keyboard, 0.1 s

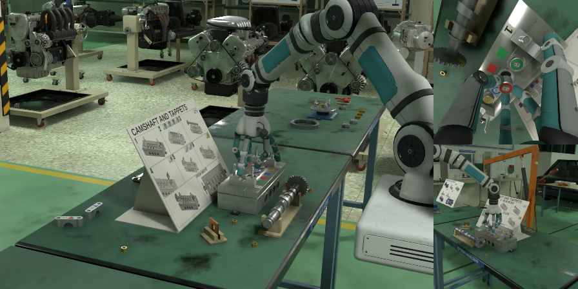R 121 562 1708, 0 100 0, -75 0 66, 22, tips 0 -19 146, 95 -31 143, 11 15 146, -11 15 146, -90 -29 145. Base. Camera 674, 1 29 96, 100 -3 0

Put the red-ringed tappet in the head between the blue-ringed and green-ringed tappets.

> f2 x14
